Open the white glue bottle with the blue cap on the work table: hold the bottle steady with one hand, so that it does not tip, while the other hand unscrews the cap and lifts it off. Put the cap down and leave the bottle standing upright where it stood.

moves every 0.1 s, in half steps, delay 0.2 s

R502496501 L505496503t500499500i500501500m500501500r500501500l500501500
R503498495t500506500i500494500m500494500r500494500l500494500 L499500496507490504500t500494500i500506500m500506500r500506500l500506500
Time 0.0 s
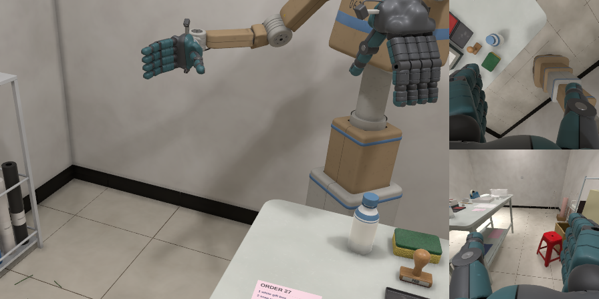C527 R464612620478510403403500523157t500404681i543593684m514593684r486593684l457593684e559597708 L594576491500600501458499591156t500597680i543407683m514407683r486407683l457407683e670542481

R506500484498498500500t500511500i500489500m500489500r500489500l500489500 L491504488518476508500t500488500i500512500m500512500r500512500l500512500
R511502469496496501500t500511500i500489500m500489500r500489500l500489500 L481514482532458515500t500489500i500512500m500512500r500512500l500512500
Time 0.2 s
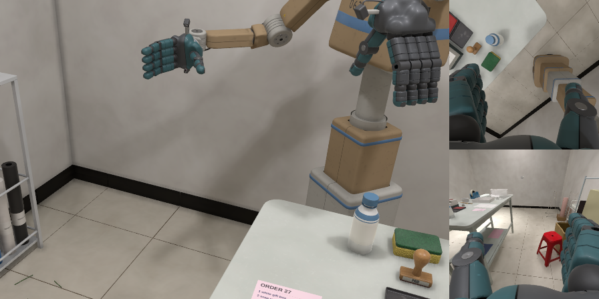C527 R464613620478510403403500523157t500405681i543591684m514591684r486591684l457591684e559597708 L594576491499600502456497590156t500595681i543409684m514409684r486409684l457409684e671541481

R514504454496494501500t500510499i500489500m500489500r500489500l500489500 L474526475546442520500t500490500i500511500m500511500r500511500l500511500
R516506445496494501500t500509499i500489500m500489500r500489500l500489500 L471534472553432522500t500490499i500511500m500511500r500511500l500511500
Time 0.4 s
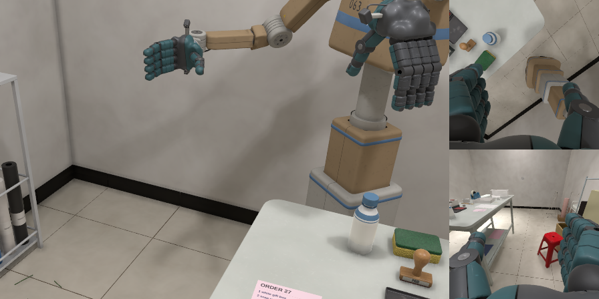C527 R466613615480508402402500520142t500414681i543582684m514582684r486582684l457582684e559598705 L590579489490598517439480577140t500586681i543419684m514419684r486419684l457419684e675538482

R516506445496494501500t500509499i500490499m500490499r500490499l500490499 L469538474553428524500t500490500i500511500m500511500r500511500l500511500
R516506449496494501500t500510499i500490499m500490499r500490499l500490499 L468538479551426525500t500490500i500511500m500511500r500511500l500511500
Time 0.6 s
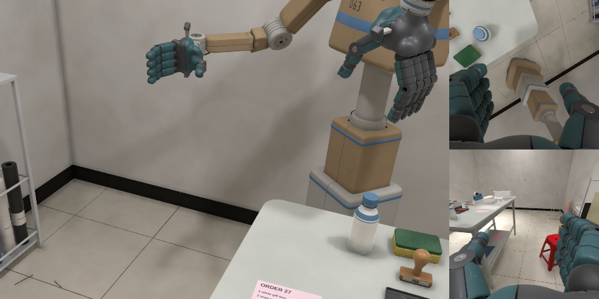C527 R467614610482507402402500519133t500418681i543576684m514576684r486576684l457576684e559600701 L587582486480593530427465559132t500582681i543424684m514424684r486424684l457424684e681535483

R515506451496496501500t500510500i500489500m500489500r500489500l500489500 L471536480549426525500t500490500i500511500m500511500r500511500l500511500
R515504451496496501500t500511500i500488500m500488500r500488500l500488500 L473532480549426523500t500490500i500511500m500511500r500511500l500511500
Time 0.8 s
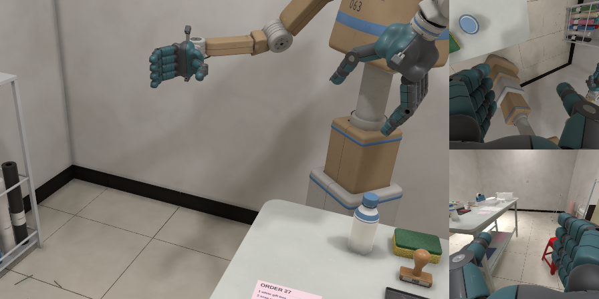C527 R469615604484505401401500516121t500424681i543570683m514570683r486570683l457570683e558601696 L583587484462584539419449529119t500576681i543431684m514431684r486431684l457431684e688532485

R515506449496494501500t500511500i500488500m500488500r500488500l500488500 L474528477547424524500t500490500i500511500m500511500r500511500l500511500
R516506449496494501500t500511500i500488500m500488500r500488500l500488500 L476520477545424524500t500490500i500511500m500511500r500511500l500511500
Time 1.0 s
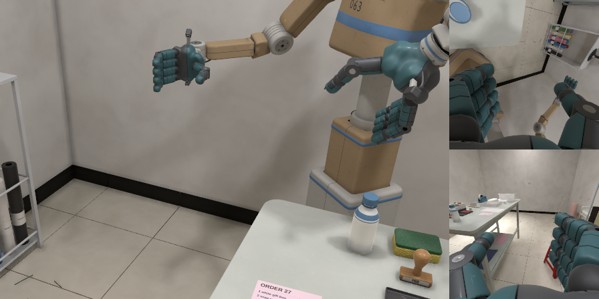C527 R470616598485504401401500515108t500429681i543563684m514563684r486563684l457563684e558602692 L579591481444572540420440496107t500571681i543437684m514437684r486437684l457437684e693531487

R516504447498496500500t500511500i500495500m500495500r500495500l500495500 L480512476544424522500t500490500i500511500m500511500r500511500l500511500
R516506449498496500500t500511500i500495500m500495500r500495500l500495500 L487506479541432517500t500490500i500510500m500510500r500510500l500510500
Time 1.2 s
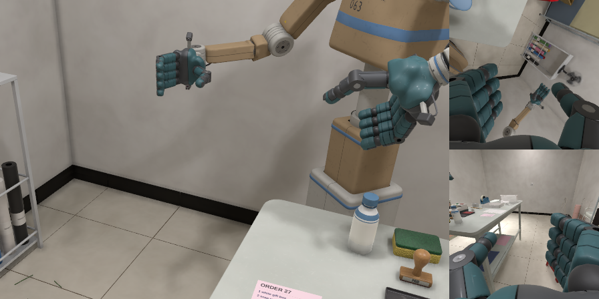C527 R472617592488502401401500512095t500435681i543556684m514556684r486556684l457556684e558602687 L576594478427560533432437463096t500566681i543444684m514444684r486444684l457444684e697530489

R516504449498496500500t500503500i500498500m500498500r500498500l500498500 L494502483534440512500t500490500i500505500m500505500r500505500l500505500
R516504449498496500500t500511500i500493500m500493500r500493500l500493500 L497498488529448509500t500490500i500503500m500503500r500503500l500503500
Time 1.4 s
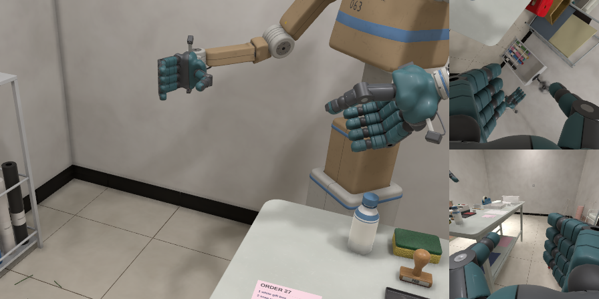C527 R474618584490501401401500510085t500442681i543553684m514553684r486553684l457553684e558602682 L573595474414548518454442433082t500559681i543452684m514452684r486452684l457452684e701530491

R517504451498496500500t500504500i500498500m500498500r500498500l500498500 L502496491524458507500t500498499i500502499m500502499r500502499l500502499
R516504449498496500500t500507500i500497500m500497500r500497500l500497500 L505496495520464506500t500490499i500506499m500506499r500506499l500506499
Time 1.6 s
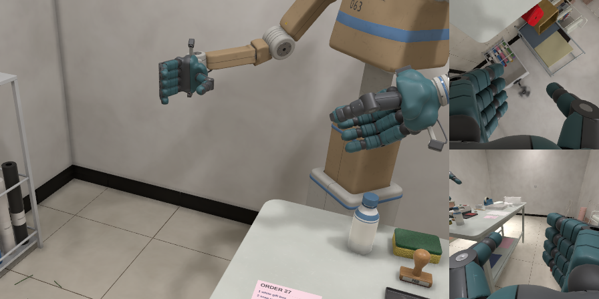C527 R476619580491500400400500509082t500443681i543551684m514551684r486551684l457551684e557602678 L572595472411545508466447422077t500556681i543452684m514452684r486452684l457452684e702530492

R516504449500496500500t500501500i500501500m500501500r500501500l500501500 L509496496519466504500t500496500i500501500m500501500r500501500l500501500
R516504449500496500500 L512496497519466502500t500496499i500501500m500501500r500501500l500501500
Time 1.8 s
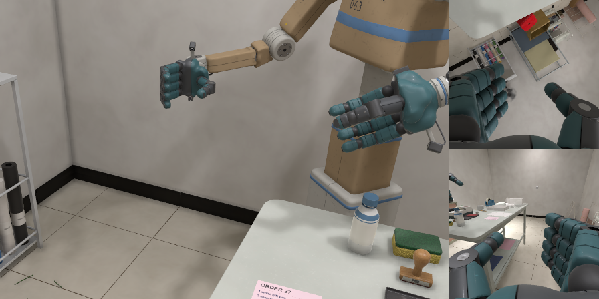C527 R478619574493499400400500507077t500447681i543549684m514549684r486549684l457549684e557602674 L572596471410543499478453414073t500553681i543455683m514455683r486455683l457455683e704531492

R518502448500496500500 L514498497518466500500t500499500i500498500m500498500r500498500l500498500
R519504450500496500500 L516502498520466499500t500499500
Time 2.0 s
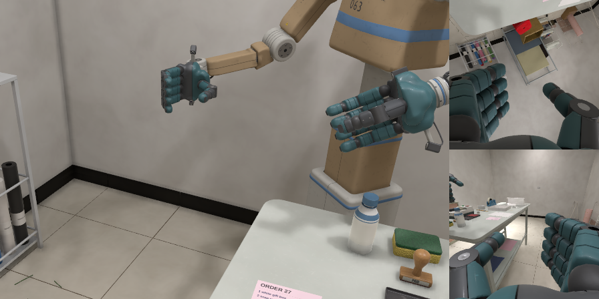C527 R479620568494499400400500506076t500447681i543549684m514549684r486549684l457549684e557602669 L572596470410542491490460409069t500550680i543455683m514455683r486455683l457455683e704531493

R518502448500496500500 L518504498520466497500
R519502450 L524506498523462492500
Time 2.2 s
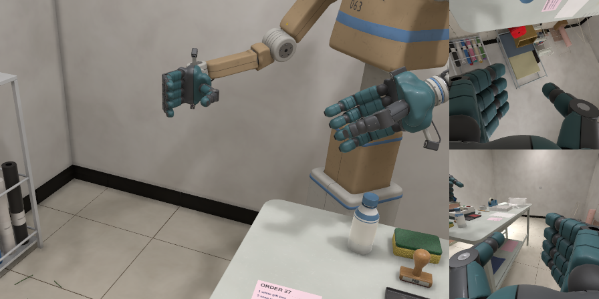C527 R481621562496499400400500504077t500447681i543550684m514550684r486550684l457550684e556601665 L573597469412543482503467406069t500550680i543454683m514454683r486454683l457454683e705532493

R519502450500498500500 L531510499526456490500
R519504450502496500500 L541514498532444486500
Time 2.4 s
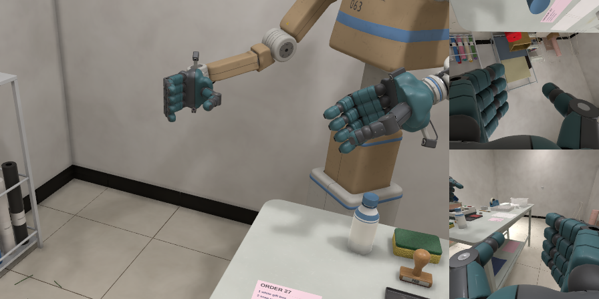C527 R484622554497499400400500503077t500447681i543550684m514550684r486550684l457550684e556600661 L575599467418549471520478405069t500550680i543454683m514454683r486454683l457454683e705532493

R519500450 L552518496537432481500
R518500457 L560518494540426476500
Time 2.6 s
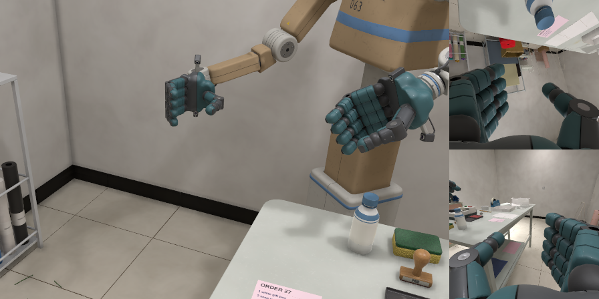C527 R486622548499499400400500501077t500447681i543550684m514550684r486550684l457550684e556598656 L579602466428557460541488410069t500550680i543454683m514454683r486454683l457454683e705533493

R515500468502498500500 L563516489541424474500
R508498484 L553510489535434475500
